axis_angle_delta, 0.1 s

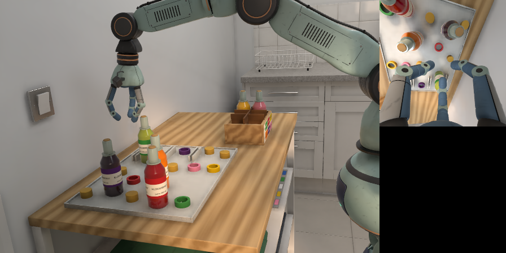R 672 101 222, 13 2 -99, 94 -32 12, 38, tips 0 -27 147, 23 13 146, -23 13 147. Base. Camera 127 1021 478, 34 -90 -28, -94 -34 -8

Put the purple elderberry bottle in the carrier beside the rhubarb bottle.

position: 1.9 4.8 -0.3; rotation: 0.57 -0.82 0.03 0.9; gripper: 3.8; index: 0.0 0.0 0.0; middle: 0.0 0.0 0.0
base: 0.0 0.0 0.0
